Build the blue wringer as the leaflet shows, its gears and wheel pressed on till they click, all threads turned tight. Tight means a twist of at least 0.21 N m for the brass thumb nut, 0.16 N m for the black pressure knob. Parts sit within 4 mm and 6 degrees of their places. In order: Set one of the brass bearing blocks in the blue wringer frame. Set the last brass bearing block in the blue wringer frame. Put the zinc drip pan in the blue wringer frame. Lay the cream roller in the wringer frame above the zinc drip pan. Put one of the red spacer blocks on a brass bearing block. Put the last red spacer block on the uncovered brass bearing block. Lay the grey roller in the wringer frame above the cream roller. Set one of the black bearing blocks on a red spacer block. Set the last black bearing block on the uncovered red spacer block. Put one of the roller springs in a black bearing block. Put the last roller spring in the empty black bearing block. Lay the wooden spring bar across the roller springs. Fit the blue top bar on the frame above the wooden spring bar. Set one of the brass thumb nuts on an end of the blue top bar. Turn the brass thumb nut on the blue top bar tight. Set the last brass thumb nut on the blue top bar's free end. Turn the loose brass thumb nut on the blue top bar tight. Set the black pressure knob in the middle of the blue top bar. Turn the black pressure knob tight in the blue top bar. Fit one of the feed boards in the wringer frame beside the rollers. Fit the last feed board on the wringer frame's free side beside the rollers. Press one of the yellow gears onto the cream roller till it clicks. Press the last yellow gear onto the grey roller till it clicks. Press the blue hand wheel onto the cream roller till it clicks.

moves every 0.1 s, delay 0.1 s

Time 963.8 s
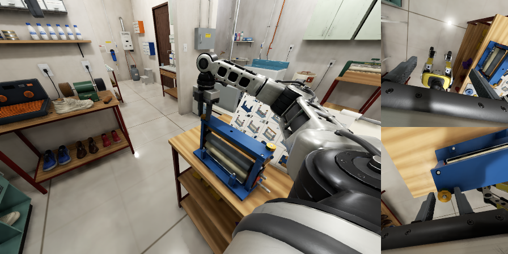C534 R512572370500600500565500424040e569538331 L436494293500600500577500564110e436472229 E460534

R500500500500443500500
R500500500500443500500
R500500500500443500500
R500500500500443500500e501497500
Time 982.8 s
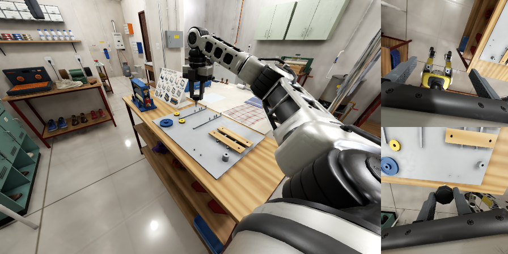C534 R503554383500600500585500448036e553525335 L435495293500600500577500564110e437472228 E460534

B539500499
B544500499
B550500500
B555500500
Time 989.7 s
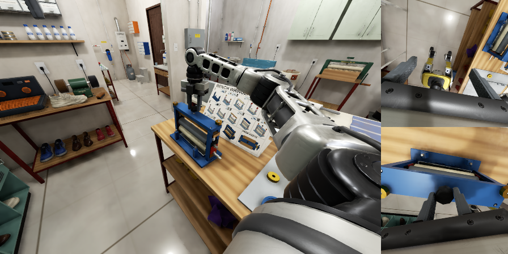C534 R501568383500600500586500449036e554531336 L435495293500600500577500564110e436472229 E460534

hold
hold
R500500500500517500500
R500500500500535500500
R500500500500547500500
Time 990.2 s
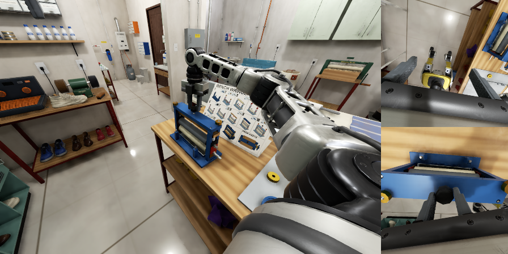C534 R501568383500600500577500436036e553531336 L435495293500600500577500564110e436472229 E460534

R500500501500552500500
R500500501500556500500e501500499
R500500501500556500500
R500500501500551500500
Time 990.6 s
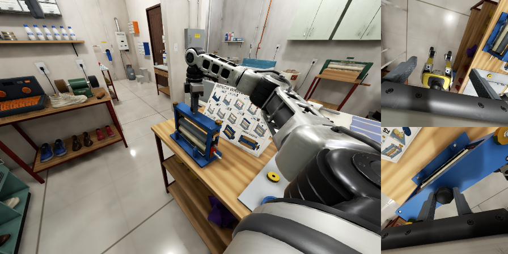C534 R501568383500600500510500401036e553532336 L436495293500600500577500564110e436472229 E460534

R500500501500542500500
R500500501500525500500
hold
R500500501500502500500
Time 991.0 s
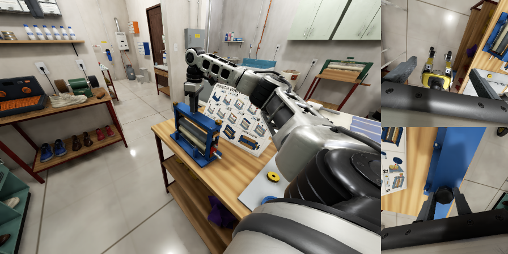C534 R501568383500600500462500408036e553532337 L435494293500600500577500564110e436472229 E460534

hold
hold
R500500501500499500512
hold
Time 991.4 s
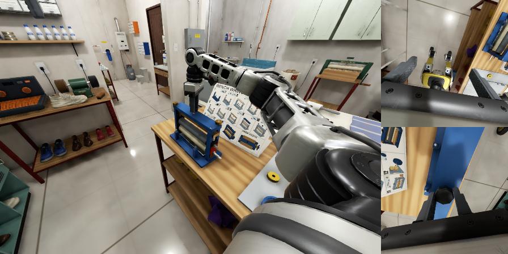C534 R501568383500600500461500408036e553532337 L436495293500600500577500564110e436472229 E460534

hold
R500500500
R500500500500498500500
R500500500500486500500e502496499
R500500500500471500500
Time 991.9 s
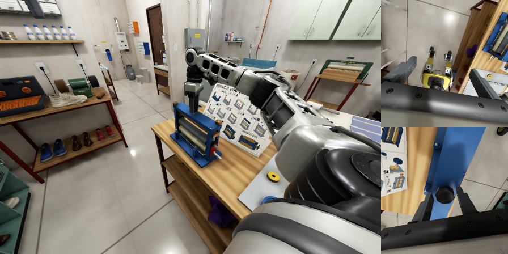C534 R501568383500600500462500407048e553532336 L436495293500600500577500564110e436472229 E460534

R500500500500457500500
R500501500500448500500
R500500500500444500500
R500500500500443500500
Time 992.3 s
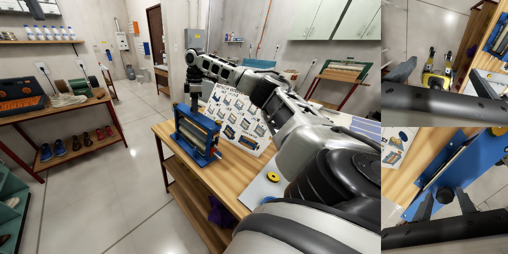C534 R501569383500600500518500402048e553532336 L436495293500600500577500564110e436472229 E460534

R500500500500443500500e501498499
R500500500500444500500
R501499501500444500500
R500500500500443500500
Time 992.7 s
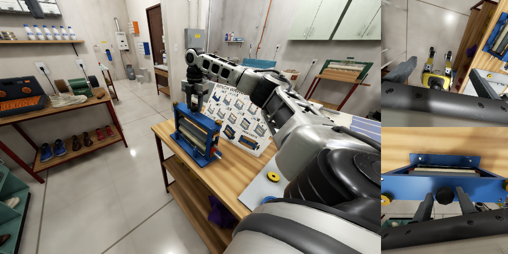C534 R501569383500600500585500447048e553531336 L435495293500600500577500564110e436472229 E460534

R500500500500443500500e500497500
R500500500500443500500
R500499501500444500500
R500500500500444500500
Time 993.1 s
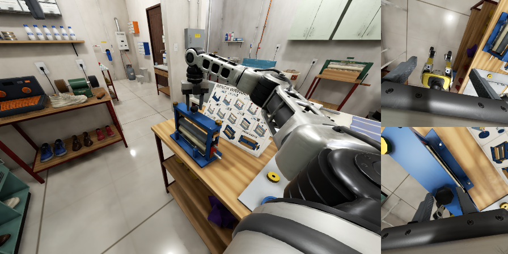C534 R501569383500600500596500527048e553531336 L436495293500600500577500564110e436472229 E460534

R500500500500443500500
R500500500500443500500e500497500
R500500500500443500500
R500500500500443500500
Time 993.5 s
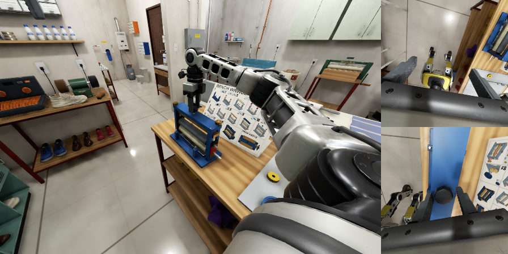C534 R501569383500600500545500589048e553531336 L435495293500600500577500564110e436472229 E460534

R501500500500443500500
R500500500500443500500
R500500500501444500500
R500500500501444500500e501498500
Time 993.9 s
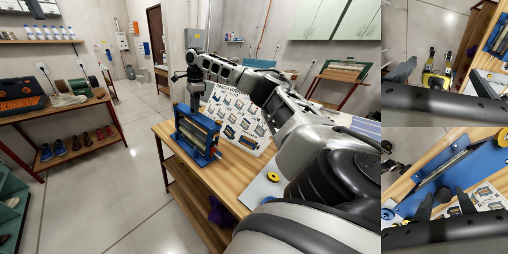C534 R501569383500600500464500593048e553531336 L435495293500600500577500564110e436472229 E460534

R500500501500443500500
R500500500500443500500
R500500500500443500500
R500500500500445500500e500498500
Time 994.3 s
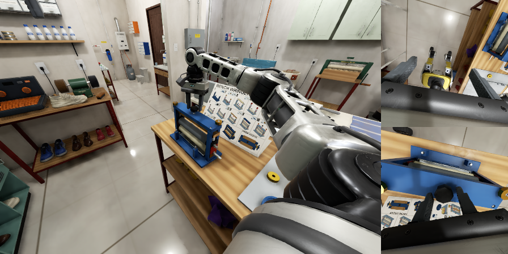C534 R501568384500600500407500537048e553531336 L435495293500600500577500564110e436472229 E460534

R500500500500452500500
R500499500500462500500
R500499500500478500500
R500500500
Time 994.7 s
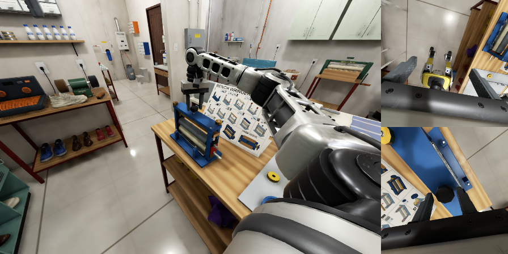C534 R501568384500600500405500469048e554530336 L435494293500600500577500564110e436472229 E460534

hold
R500500500500500500495
hold
R500500500500500500495
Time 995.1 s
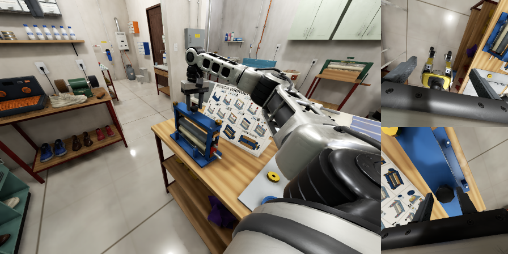C534 R501568384500600500408500462046e553530336 L435494293500600500577500564110e436472229 E460534

R500500500500500500495
R500500500500500500495
R501500501500501500495
hold
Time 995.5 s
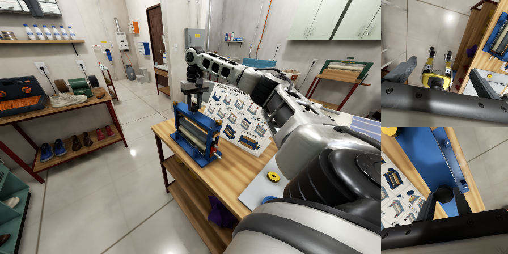C534 R501568383500600500408500462037e553530336 L435494293500600500577500564110e436472229 E460534

hold
R501500501500502500495
R501500501500514500500
R501500501500529500500
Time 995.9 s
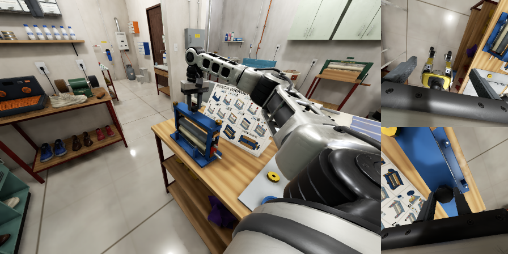C534 R501568383499600500407499463036e553531336 L435494293500600500577500564110e436472229 E460534

R501500501500543500500e502497499
R501500501500552500500
R501500501500557500500
R501500501500558500500
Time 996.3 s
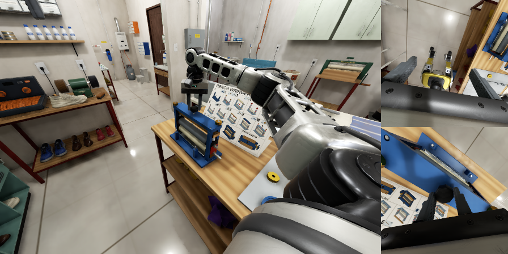C534 R501569384499600500402499518036e554530336 L435495293500600500577500564110e436472229 E460534

R500500501500558500500
R500500501500558500500
R500500501500557500500e500497500
R500500501500557500500
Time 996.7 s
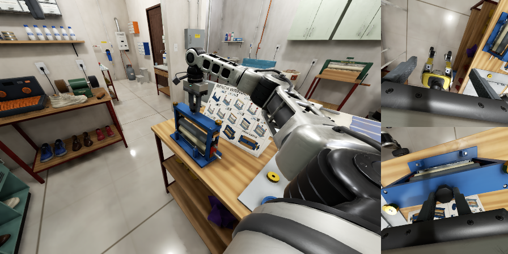C534 R501569383500600500447500585036e554531336 L435495293500600500577500564110e436472229 E460534

R499500502500558500500
R499500502500558500500
R499500502500558500500
R499500503500558500500e498499500
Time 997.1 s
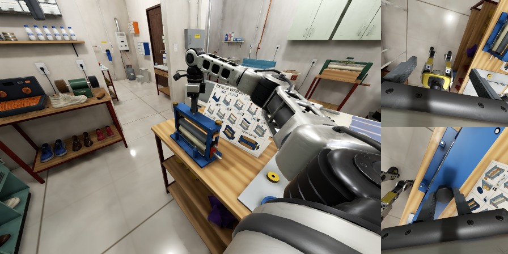C534 R502569383500600500527500596036e554531337 L435495293500600500577500564110e435472229 E460534

R499500503500558501500
R499500503501558501500
R500500504501558501500
R500500504501558501500e501497500
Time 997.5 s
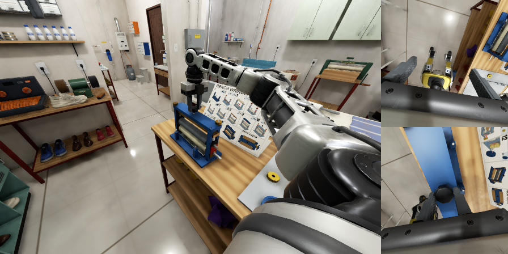C534 R501569383501600499589500545036e553531337 L435495293500600500577500564110e436472229 E460534

R500500504501558500500
R501500504501558500500
R501500504501558500500
R501500504501558500500
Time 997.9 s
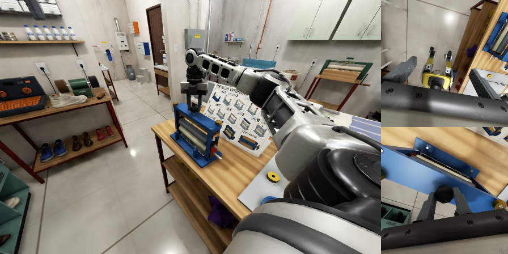C534 R501569383500600499594500465036e553532337 L436495293500600500577500564110e436472229 E460534

R502500504501558500500
R502500504501558499500e501499499
R502500503501558499500e502497499
R502500503500556499500
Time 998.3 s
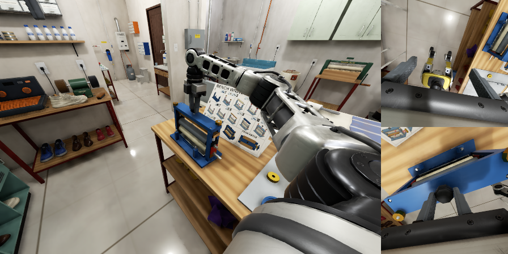C534 R501569383499600499537500407036e553532337 L435495293500600500577500564110e436472229 E460534

R502500503500549499500
R502500502500539500500
R502500502500523500500
hold
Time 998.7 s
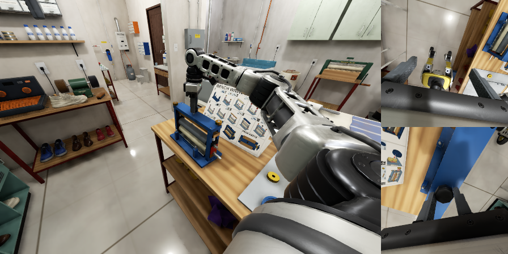C534 R501569383499600500469500405036e553532337 L435495293500600500577500564110e436472229 E460534

hold
hold
R500500500500500500500
hold
hold
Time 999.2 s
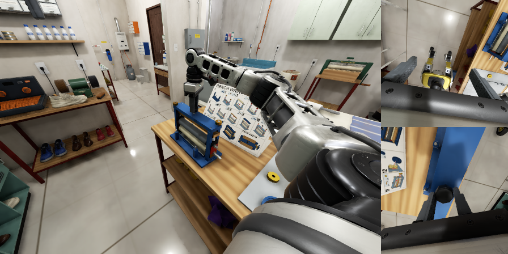C534 R501569383499600500462500407036e553532336 L435495293500600500577500564110e436472229 E460534

hold
R501500500500500500512
hold
hold
hold
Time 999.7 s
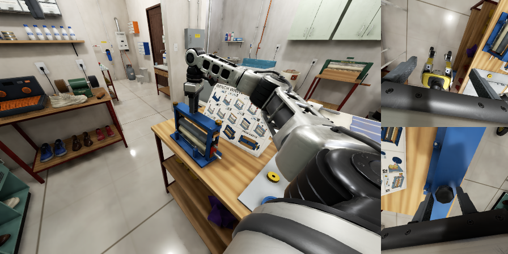C534 R501569383499600500462500407048e553532336 L435495293500600500577500564110e436472229 E460534

R500500501500495500500
R501500501500482500500
R501500501501468500500
R501500501501455500500
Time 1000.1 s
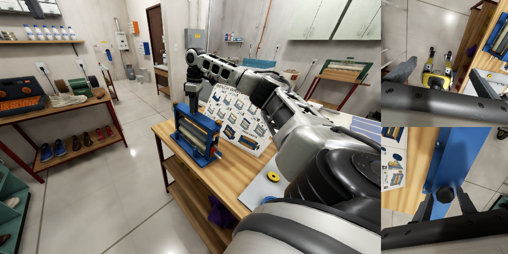C534 R501569383499600500473500404048e553532336 L435495293500600500577500564110e436472229 E460534

R500500500501447500500
R499500500500444500500e499498500
R500500500500443500500
R500499500501443500500
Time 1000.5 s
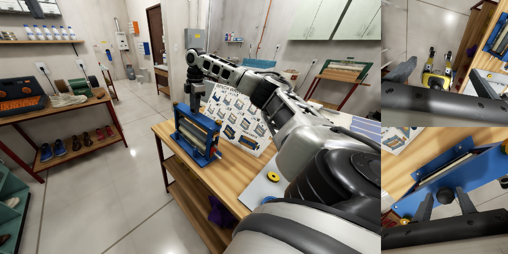C534 R501569384499600500544501410048e554532336 L435495293500600500577500564110e436472229 E460534

R500500500501443500500
R500500500500443500500e501497499
R500500500500443500500
R500500500501444500500
